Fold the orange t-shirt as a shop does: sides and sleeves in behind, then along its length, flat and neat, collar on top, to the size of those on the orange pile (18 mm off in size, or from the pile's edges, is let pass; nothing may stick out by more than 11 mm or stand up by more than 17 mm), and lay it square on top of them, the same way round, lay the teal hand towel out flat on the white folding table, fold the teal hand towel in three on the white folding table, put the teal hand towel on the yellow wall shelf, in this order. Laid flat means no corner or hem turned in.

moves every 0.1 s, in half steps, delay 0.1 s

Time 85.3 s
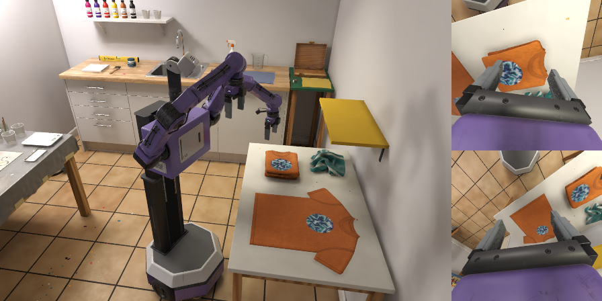C532 R513647561500600500553500585094e451630519 L570728655500600500553500585094e509628619

hold
R500496500 L500496500
R500486500e500486500 L500484500e500486500
R500470500e500470500 L500468500e500468500
R498452501e500452500 L500452500e500452500
R498436501e498442507 L500438500e496444501
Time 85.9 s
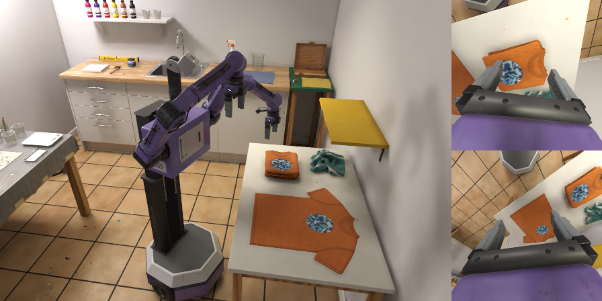C532 R513646561500600500553500585094e451628519 L571726655500600500553500585094e509626619

R498434501e497440509 L498434501e496442499
R500438500e498442507 L500436500e496442499
R500444500e501444502 L500442500e500444500
R502442499e501444502 L500444500e500444500
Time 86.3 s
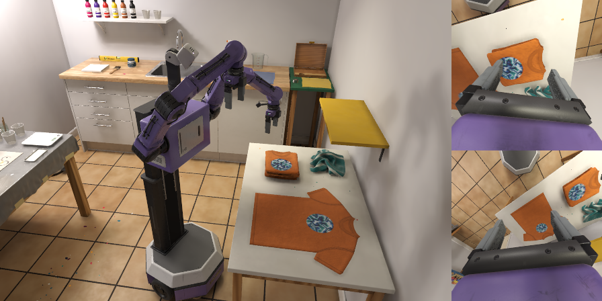C532 R513635561500600500552500585094e451619520 L570716655500600500553500585094e508617619

R500444500e500444500 L500446500e500444500
R500444500e500444500 L498446501e500444500
R498444501e500444500 L498444501e500444500
R499444498e500444500 L500444500e500444500
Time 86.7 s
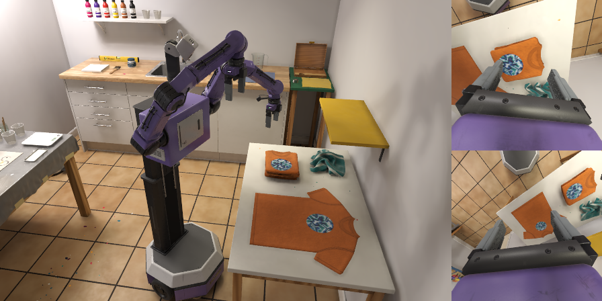C532 R513626561500600500552500585094e451610520 L571707655500600500553500585094e508608620

R499446498e499446498 L500446500e500446500
R500452500e502448493 L499452498e504448499
R500464500e505456488 L499464498e508454499
hold
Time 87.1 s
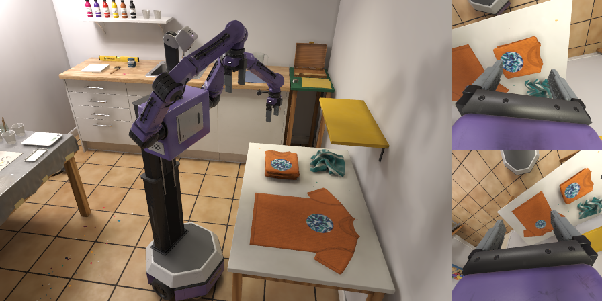C532 R513617561500600500553500585094e451601520 L570698655500600500553500585094e508599619

hold
hold
hold
hold
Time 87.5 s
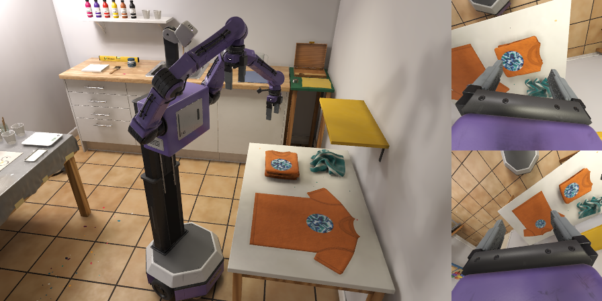C532 R513615561500600500552500585094e451598519 L570696655500600500553500585094e509596619

hold
R498504492 L498502494
R497512484500502500500 L496508487500502500500
R496524468500504500500 L491518473500504500500
R493534454500506500496 L485526459500506500496
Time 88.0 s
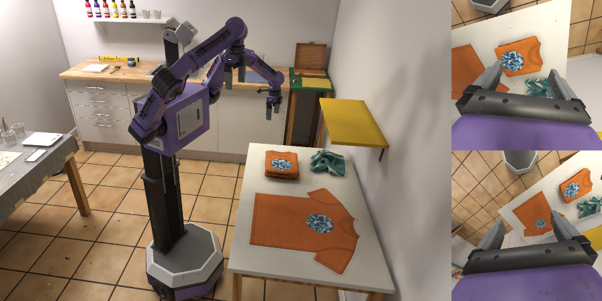C532 R513616561500600500553500585094e451598518 L570696654500600500553500585094e509596619

R490548438500508500500 L480536444500508500500
R488560424500508500493 L475544430500508500496
R486572410500510500500 L472552419500510500500
R484580400500512500500 L469558411500512500497e489506478
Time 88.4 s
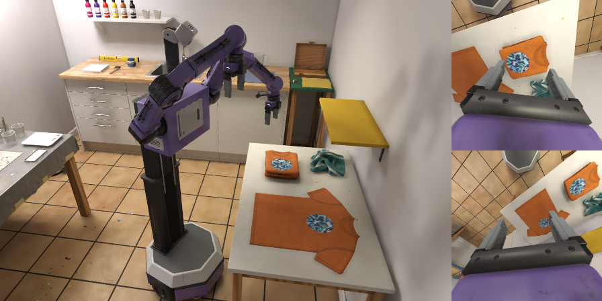C532 R512623552500600500556500583087e449602508 L568701647500600500556500583087e507596616

R483584394500514500500 L468564407500512500500e493500492
R482586392500514500495 L467564405500512500500e499500498
R483586394500512500500 L467564404500512500500e505502503
R483586394500512500497 L467562404498514501495e510506497
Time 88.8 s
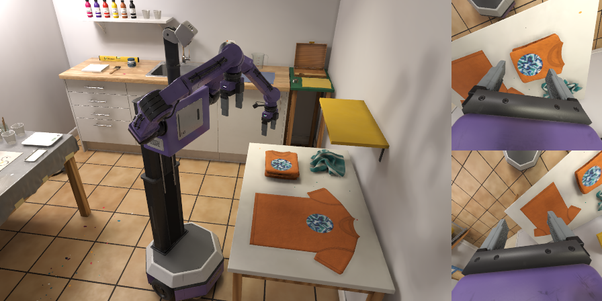C532 R509636535500600500562500579082e443610493 L563711632500600501561500579084e506597613

R483586394498512501500 L467564404497514499500e517510494
R482584392498514501500 L467564404497514499497e521516487
R482584392498514501500 L467564404500512500500e522522478
R483586394501514502495 L467564404500512500500e524528476
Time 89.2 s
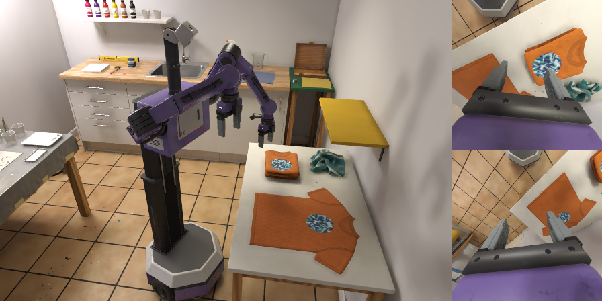C532 R506650518500600500567500574079e435619482 L557722616500600500567500574076e508599612

R485586394500512500500 L467564404498512501500e522532470
R483588394500512500497 L465564404498514501495e524536469
R481588397498512501500 L459560406498514501500e519536469
R483584407498512501500 L455556414500514500500e515532470
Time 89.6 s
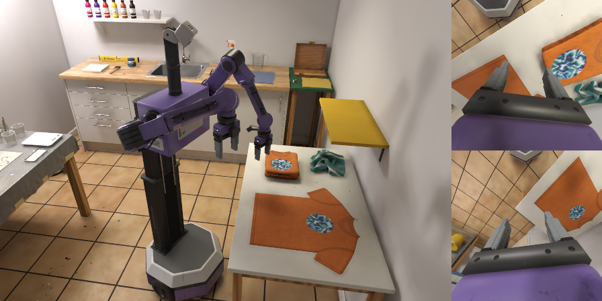C532 R504664501500600500572500569071e426628475 L552732601500600501572500569071e512604607

R487562435 L465538438e517520488
R493534465500506500500 Le526508510
L493506490e533498531
Le536494539
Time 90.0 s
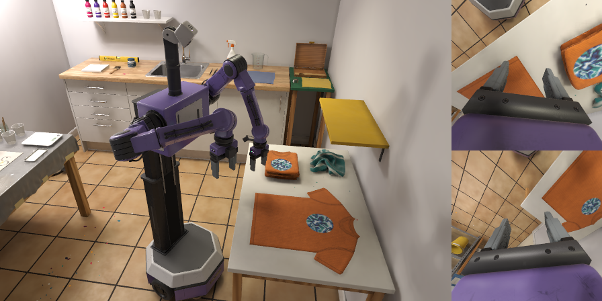C532 R501675488500600500576500565071e420635472 L546740589500600501576499565071e515608604

Le534496540
Le533498538
R499504496500500500497 L496502495498500501497e529500533
R493528477500504500500 L477512476500504500500e514508504
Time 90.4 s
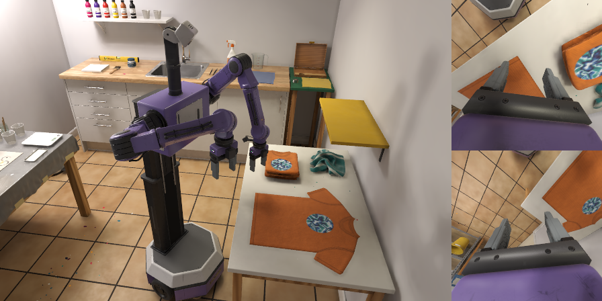C532 R502675488500600500576500565071e420635472 L546740589500600500576500565071e520608610

R486558456500508500500 L452524455500508500496
R479586442500512500500 L423530439500512500500
R474596439500512500500 L407528433499514498500
R479576454500510500500 L425520449e469512455
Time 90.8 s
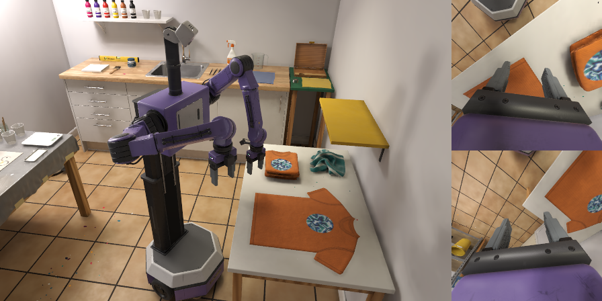C532 R500682483500600500578500562068e417638471 L540743584500600500578500562066e520610607

R486544475500506500497 L453512473e496508487
R496514493498502501497 Le523506513
Le536506528
R504498505 Le540506533
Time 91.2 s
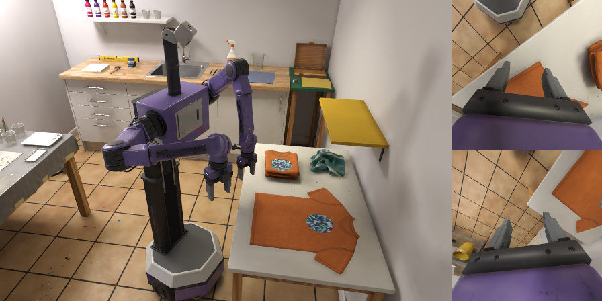C532 R497692477500600501581500559065e414642470 L530745577501600500581499559066e517611603

Le543508535
Le546510538
R497506497 L492500494500502500497e543514535
R491534486500504500500 L462506481500504500500e515514501
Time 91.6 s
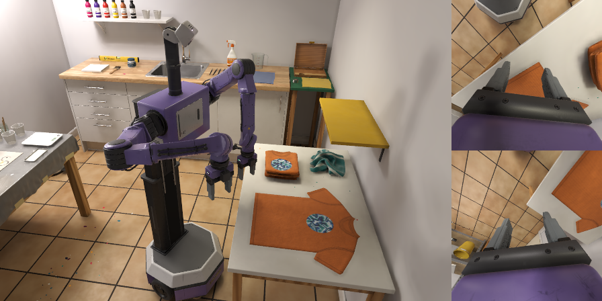C532 R497692477500600500581500559065e414642470 L530745577500600500581500559066e524612608

R484568471500508500496 L425512463500508500500e479512462
R476596457500512500500 L395516448500512500500e446510431
R469602451501514497500 L384518441500514500500e436512424
R476578464 L412514455e466516454
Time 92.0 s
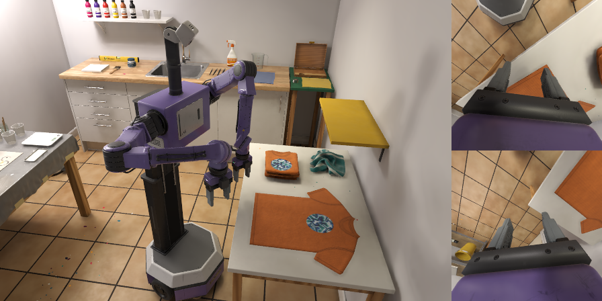C532 R496700475499600500583501556061e412646469 L522747573501600500583500556063e523614605

R486542482499506498500 L450508476e512520492
Le552526525
Le575534543
L503500503499500503497e582544553
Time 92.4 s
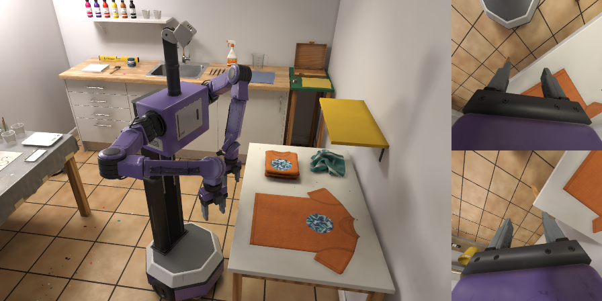C532 R492710469501600500585499552061e409649469 L510749567501600500585499552063e521617600

R498516492500502500497 L482502491500502500495e564546534
R486550477500506500500 L446508469500506500500e520542489
R478582463500510500500 L409514454500510500500e476534447
R471602455500514500500 L387520442500514500500e447532420
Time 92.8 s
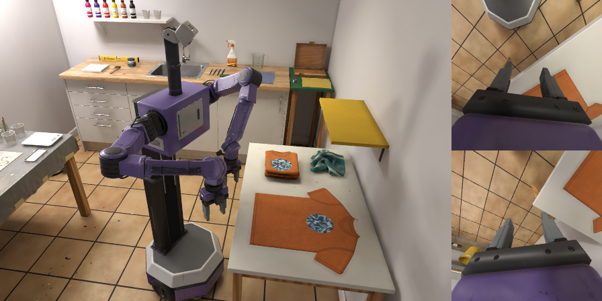C532 R492712469500600500586500551058e408650469 L508749566500600500586500552058e532624606

R469610451500514500496 L375520439500514500495e445540421
R469610451500514500500 L375520439500514500500e461562433
R473606454500514500500 L378520443500514500500e478582444
R474600458500514500500 L388518446498514501500e488588456
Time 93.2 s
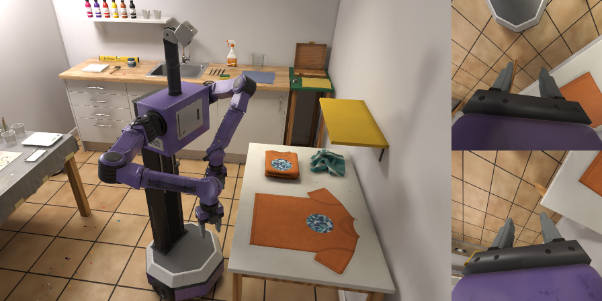C532 R488729461500600500589500545054e407655469 L489752557500600501589499545053e524630594

R478590463500512500496 L400516450498512501497e488588462
R479576467499510498500 L415512458498510501500e486580469
R483560474 L430510466e486566477
R488544481497506499500 L450508476498506501500e489548485
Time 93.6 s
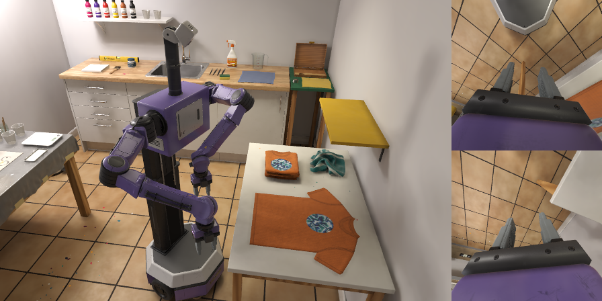C532 R484745455500600501592500538050e407659469 L472755548500600500592499538050e522644587

R494528487 L468506485e493532492
R498514494 L483502493e494518494
R499504498500500500500 Le497508497
hold
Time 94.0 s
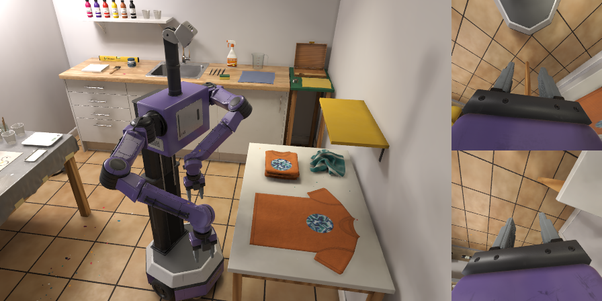C532 R482751452500600500593500536050e407661469 L466756545500600500593500536050e520651585

hold
R500500500
hold
B506500495
B516500486
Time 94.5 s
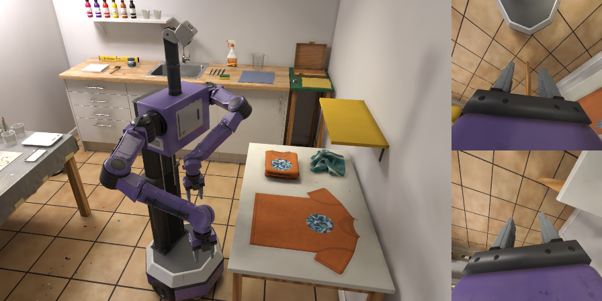C532 R482751452500600500593500536050e408661469 L465756545500600500593500536050e520651585

B529499474
R503504495 B541499463
B552498454
L503502495 B560497447
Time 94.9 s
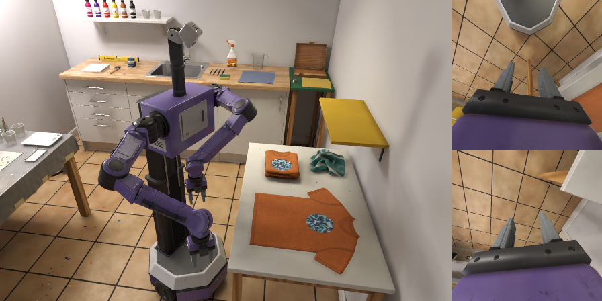C532 R481750444500600500595500530050e408661465 L470756538500600499595500530050e527651573

R499502498 B565496442
B568496441
B568496441
B566496443
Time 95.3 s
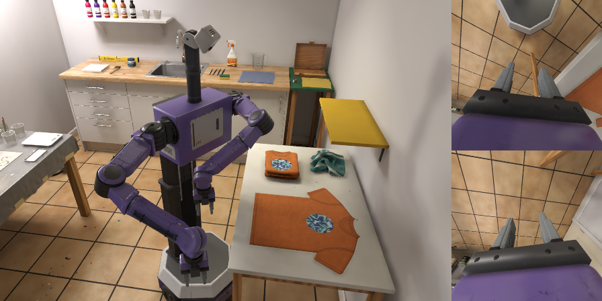C532 R475751423500600500599500514050e406661456 L480756517500600500599500514050e542651543

B561497447
B553498454
B544498462
B532499471
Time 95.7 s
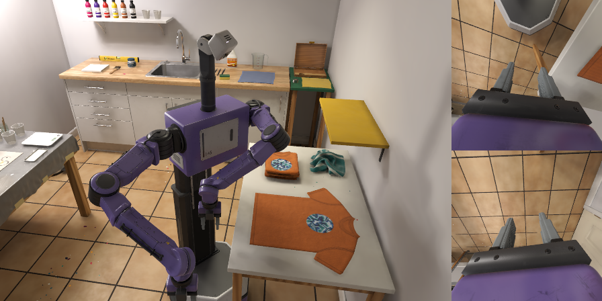C532 R468751403500600500600500499050e405661447 L487756495500600500600500499050e552651512

R499496504 B520499483
R501496504
L500498506 B501499503
B499499511
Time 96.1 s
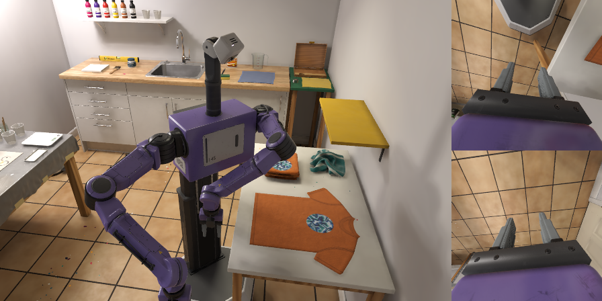C532 R464751396500600500600500493050e404661443 L489756487500600500600500493050e555651500

B500499519
B500499527
R506502498 B500499535
B500499542
